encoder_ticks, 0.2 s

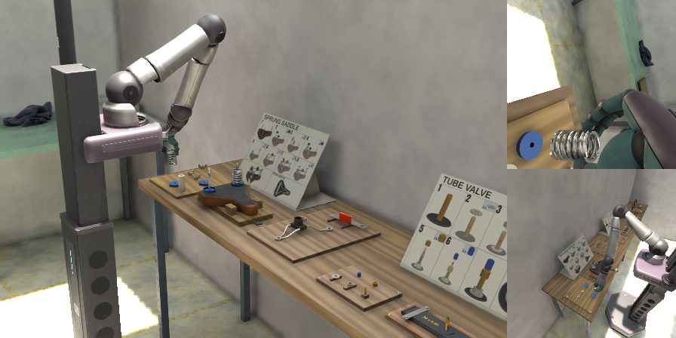R joints 2 62 35 121 -50 -15 -66, 353 301 147, 40 22 -89, -50 87 -1, 33, tips 15 22 124, 24 70 126, 6 70 125, -10 41 58, -21 41 52. Torso joints 891. Base. Camera -670 -1841 867, 52 79 -32, 83 -55 -1
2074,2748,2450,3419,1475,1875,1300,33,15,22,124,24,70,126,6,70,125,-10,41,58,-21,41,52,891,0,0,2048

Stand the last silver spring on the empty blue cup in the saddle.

2183,2656,2475,3504,1499,1881,1328,18,16,36,121,23,63,124,6,62,123,-11,42,57,-21,41,52,892,0,0,2048
